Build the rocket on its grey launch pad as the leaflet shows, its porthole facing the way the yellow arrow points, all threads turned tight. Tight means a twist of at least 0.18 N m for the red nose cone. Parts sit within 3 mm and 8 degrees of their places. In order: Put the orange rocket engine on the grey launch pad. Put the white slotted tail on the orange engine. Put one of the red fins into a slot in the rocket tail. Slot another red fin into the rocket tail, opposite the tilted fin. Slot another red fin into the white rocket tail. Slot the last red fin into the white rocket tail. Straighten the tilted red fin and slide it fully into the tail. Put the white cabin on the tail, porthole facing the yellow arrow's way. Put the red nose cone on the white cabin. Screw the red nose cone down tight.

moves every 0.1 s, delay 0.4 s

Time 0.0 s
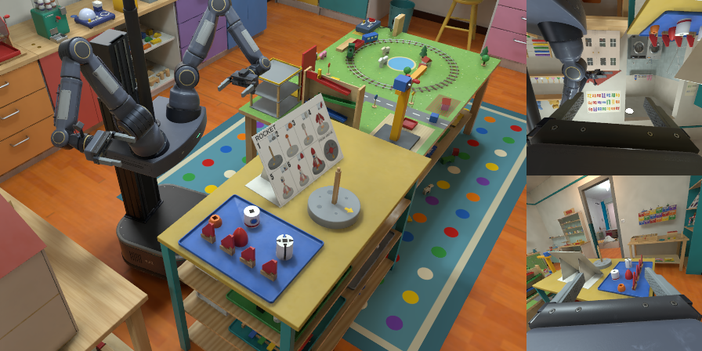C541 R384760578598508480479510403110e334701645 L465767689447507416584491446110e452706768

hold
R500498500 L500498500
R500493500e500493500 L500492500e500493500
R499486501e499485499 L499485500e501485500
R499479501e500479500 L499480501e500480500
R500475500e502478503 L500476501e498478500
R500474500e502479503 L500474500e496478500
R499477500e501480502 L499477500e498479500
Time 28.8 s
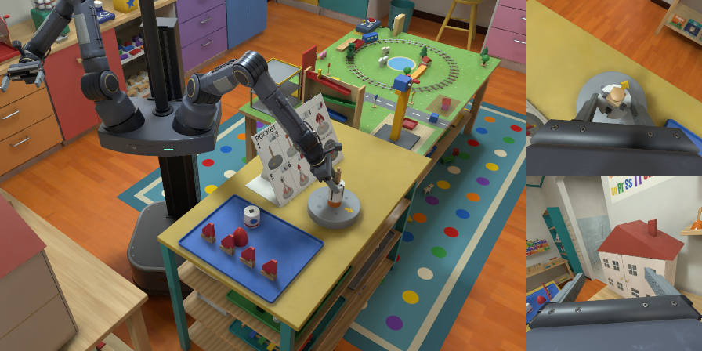C541 R284726626514508401401510487110e330667696 L568802584556583494488500401058e489692601

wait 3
L496491501
L491481502
L486468502
L483458502
L480459501499501503500
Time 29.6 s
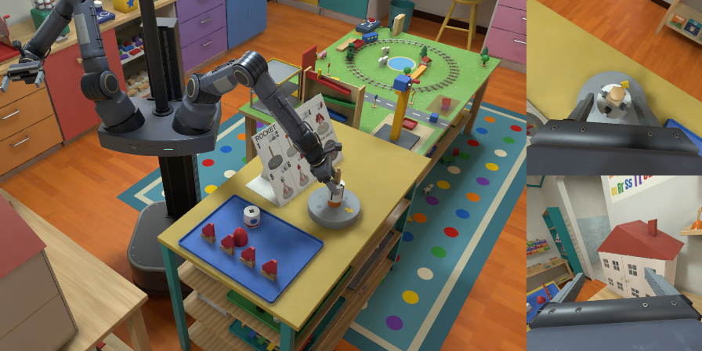C541 R284726626514508401401510487110e330667696 L568802584555583494488500401073e489693601

L476465497498502508492
L468482489496505513500
L459500480495508516482
L450511473495510516500
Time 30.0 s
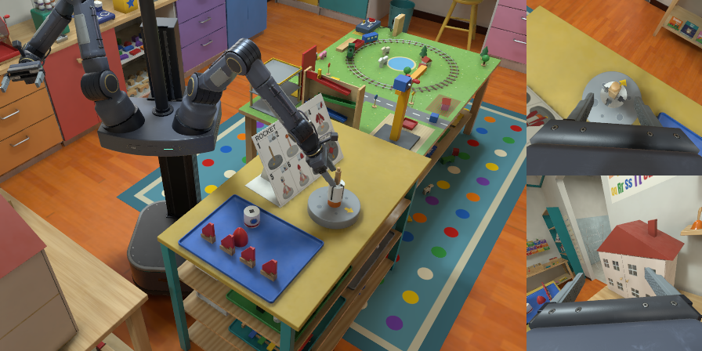C541 R284726626514508401401510487110e330667696 L563790584556583494488500401073e482682607

L445515468496511514480
L442516467497511511500
L444516468498510506490
L446516469499509503500
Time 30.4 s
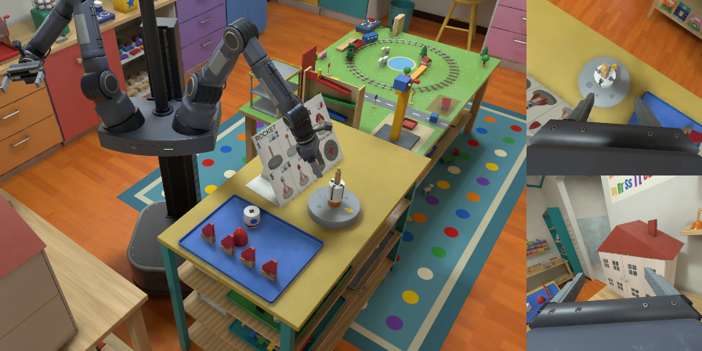C541 R284726627514507401401510487110e330667696 L549781580540591485481492402065e482673622

L446516469499509502494
L446516469499509502500
L447515470500509501500
L446516470502509499500
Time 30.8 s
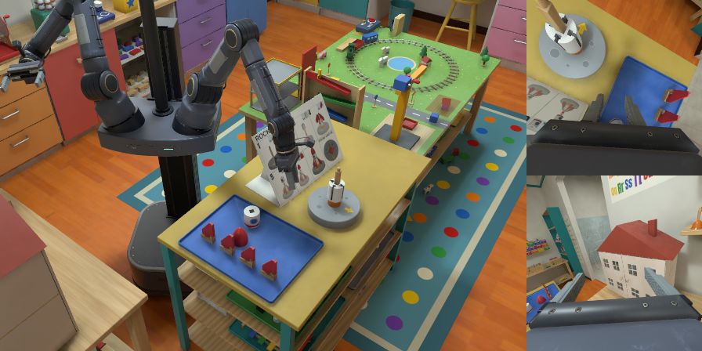C541 R284726627514508401401510487110e330667696 L524788566522595476468484407035e481673620

L447516471505508497500
L449515472507508496500e461515468
L453514475508507496500
L462511480508506498500
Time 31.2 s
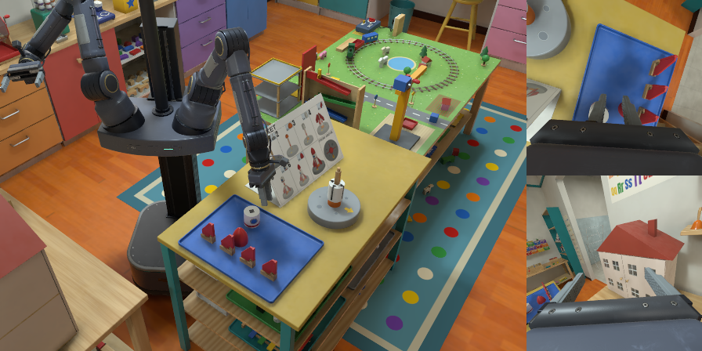C541 R284726626514508401401510487110e330667696 L500796552516595473456483412029e473676609

L470508485507505499500
L478506489504503500500
L485504493501502501500
L493502497
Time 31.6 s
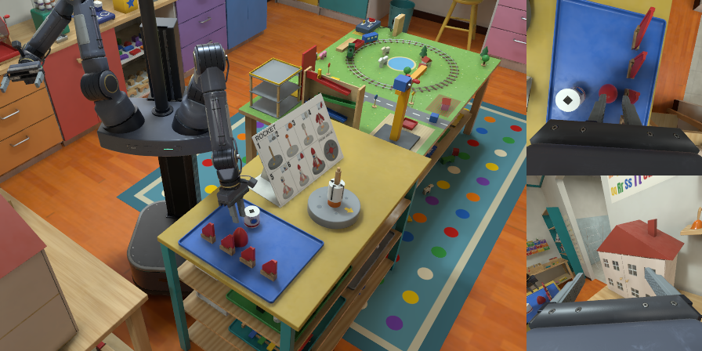C541 R284727626514508401401510487110e330667696 L478803539519596481445495417029e456682595

hold
hold
hold
hold
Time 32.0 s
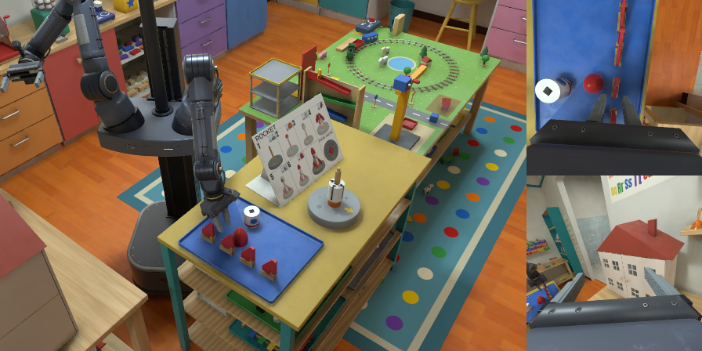C541 R284727626514508401401510487110e330667696 L467806534519597487440501420029e450687590

hold
hold
L502499501
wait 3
L502508500
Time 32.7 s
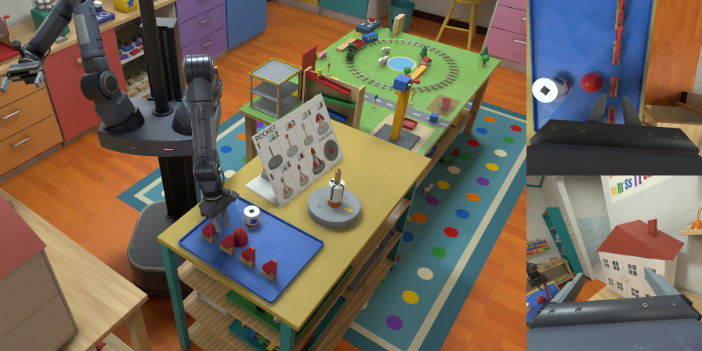C541 R284727626514508401401510487110e330667696 L467806533518597487440500420029e450687589

L505517499
L506524497
L506527496
L505523498
L503514499
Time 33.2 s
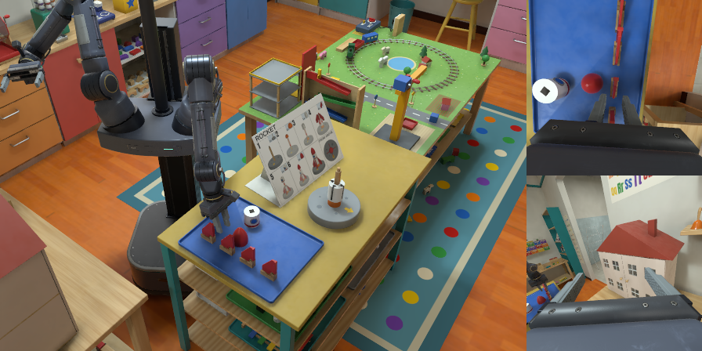C541 R284726626514508401401510487110e330667696 L467807533518597487440500420029e450688589

L502507500
hold
hold
L500499501500500500471
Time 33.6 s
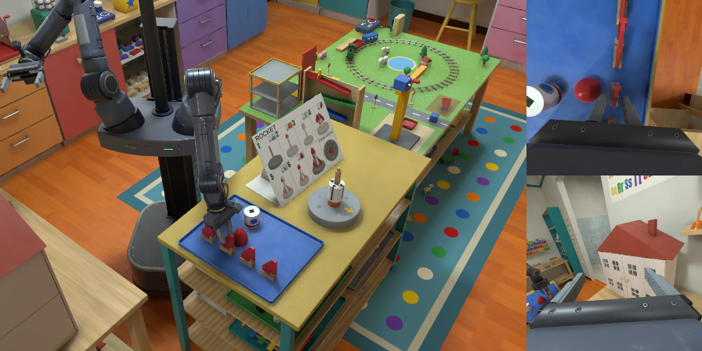C541 R284727626514508401401510487110e330667696 L470818532518597487440500420029e451696583

hold
hold
hold
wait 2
L501499501
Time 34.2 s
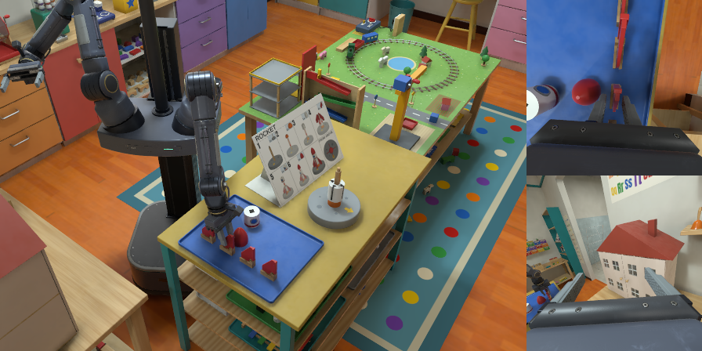C541 R284727626514508401401510487110e330667696 L470820532518597487440500420029e451698582

hold
hold
hold
hold
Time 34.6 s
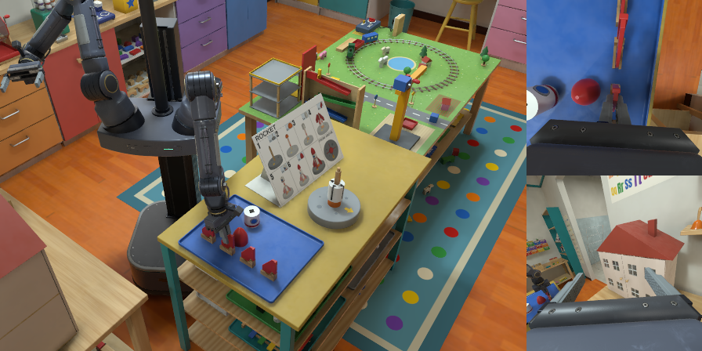C541 R284727626514508401401510487110e330667696 L470820531518597487440500420005e451698582

hold
L500490501
L501480501
L501468502
L502460504500501500500
L508454512500505500500
L516457523500509500500
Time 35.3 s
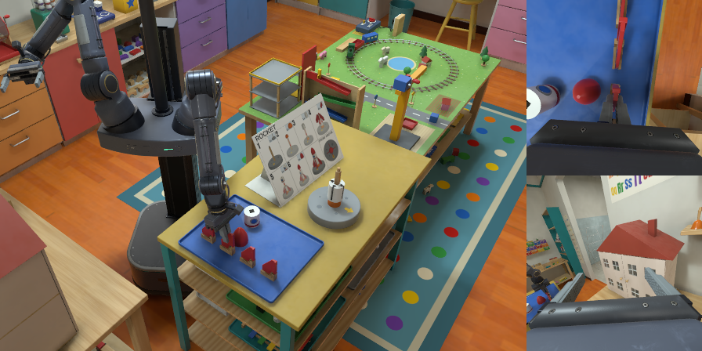C541 R284727626514508401401510487110e330668696 L470817531518597487440500420005e451697583

L526470536499514501500
L533484546499518501500
L536493550498520499500
L537496551498521498500
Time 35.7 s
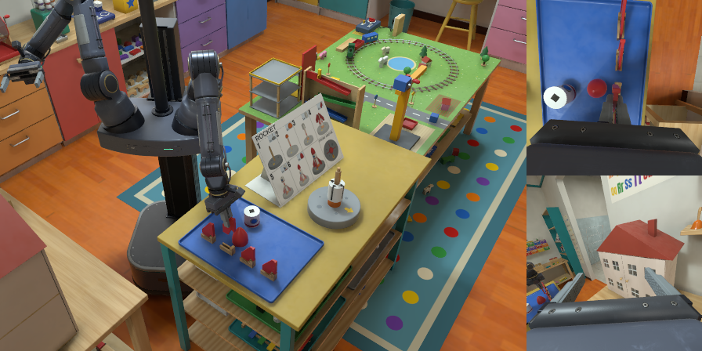C541 R284727626514508401401510487110e330667696 L473800535518597485436500423005e454685592

L539497550500521496500
L542496547502520494500
L545497544504520493500
L550497542505521493500
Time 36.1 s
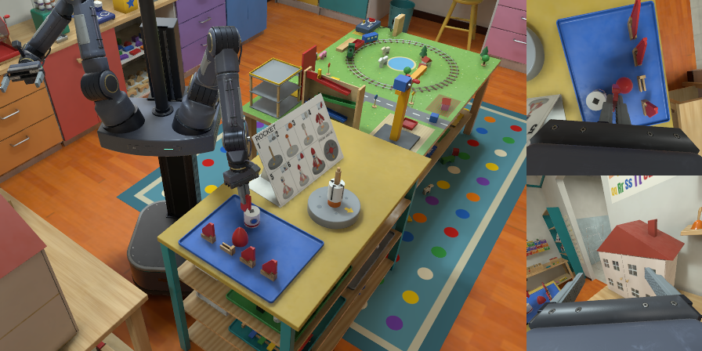C541 R284726626514508401401510487110e330668696 L487793555513597479417499444005e468673610

L553497537505521494500
L556497533505522494500
L554497527505521498500
L552497522504520501500
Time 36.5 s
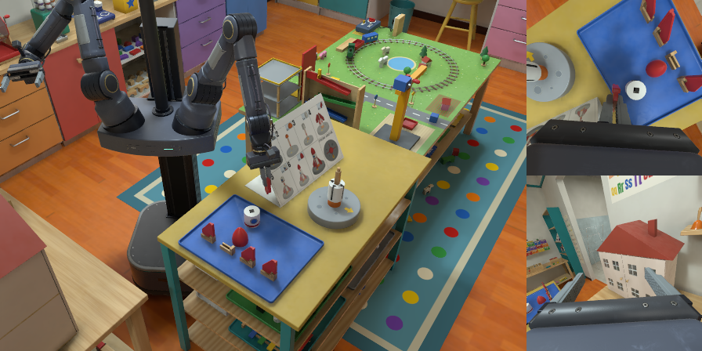C541 R284726627514508401401510487110e330668696 L506792575514596478404508473005e480670627

L555498518502521505500
L557498514501522508500
L560498512500522508500
L560497510499522507500
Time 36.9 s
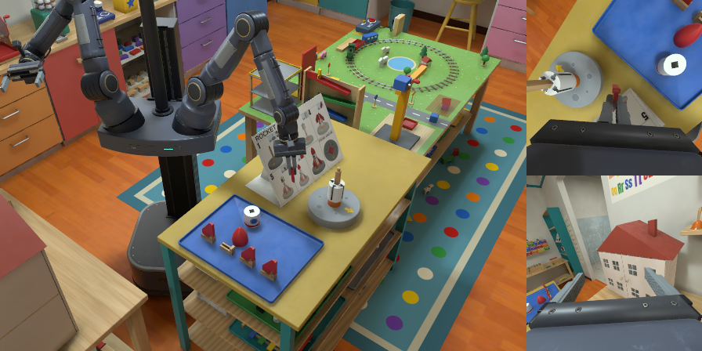C541 R284726627514507401401510487110e330668696 L530790588512597480401513505005e489672637

L553497508499519504500
L545497507500515501500
L535500502500512499500
L521505497500509499500
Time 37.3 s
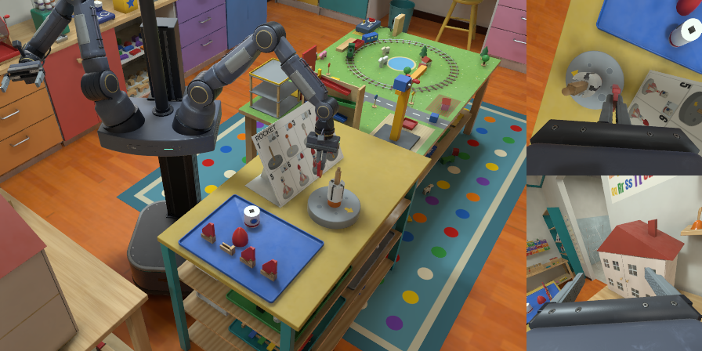C541 R284726627514507401401510487110e330668696 L555789594494598480407502537005e504684641

L509508493500506499500
L499509491
L496506493
hold
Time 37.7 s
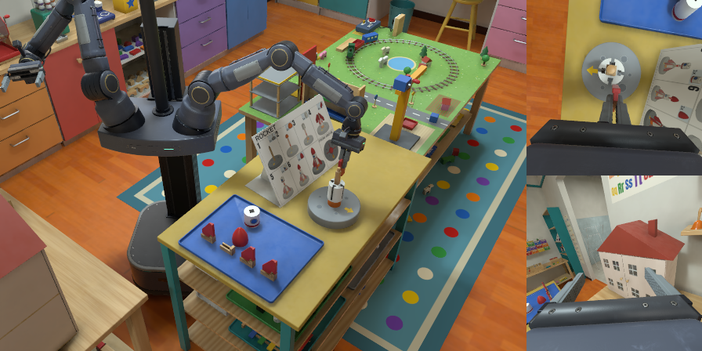C541 R284726627514508401401510487110e330668696 L573790596487597481417500556005e516700640

L499499500
hold
hold
hold
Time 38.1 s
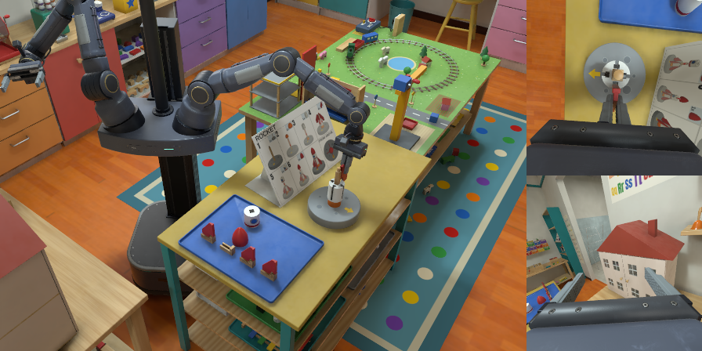C541 R284726627514508401401510487110e330667696 L574793593487597482420500560005e518705638

hold
L499499500
L498499499
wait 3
L499493500
L499488500
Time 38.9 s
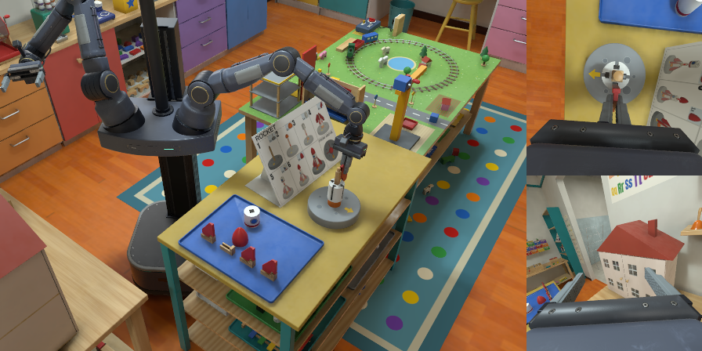C541 R284726627514508401401510487110e330667696 L574793593487597482420500559005e518705638

L499488501501501500500
L499491501
L500498501501500499500
L500504501501500499500
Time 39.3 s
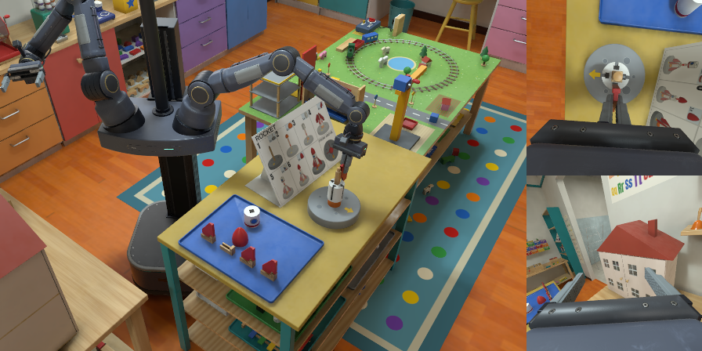C541 R284726627514508401401510487110e330668696 L574791593487597482420500559005e518704638

L499505500
hold
hold
hold
